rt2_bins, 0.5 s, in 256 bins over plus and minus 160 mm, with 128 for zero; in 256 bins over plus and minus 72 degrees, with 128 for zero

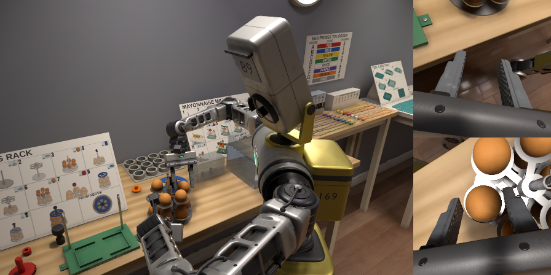R 342 -188 992, -16 44 -89, 94 34 0, 51. L 358 65 988, 2 -72 -69, -100 -3 0, 40. Base. Camera 197 770 1617, 6 -91 -41, -100 -7 0

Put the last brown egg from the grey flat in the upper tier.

0 128 127 149 128 128 128 136 128 128 128 128 128 128 161 128 128 128
